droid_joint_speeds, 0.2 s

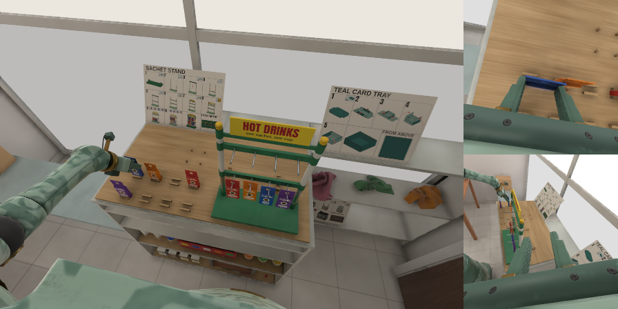R joints 43 73 -20 86 -75 92 69, 460 -383 585, 38 84 -40, 90 -22 39, 31. L joints 17 43 -19 61 68 -48 -1, 490 499 123, 53 -1 -85, -4 -100 -1, 47. Torso joints 600. Base. Head 12 50. Camera 89 16 774, 63 13 -77, 21 -98 0

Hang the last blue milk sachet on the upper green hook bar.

[0.00, 0.00, 0.00, 0.00, 0.00, 0.00, 0.00, 0.71, -0.40, 0.25, -0.05, 1.22, -0.32, -0.68, 1.19, 0.62, 0.000, 0.000, 0.000, 0.00, 0.00, 0.00]
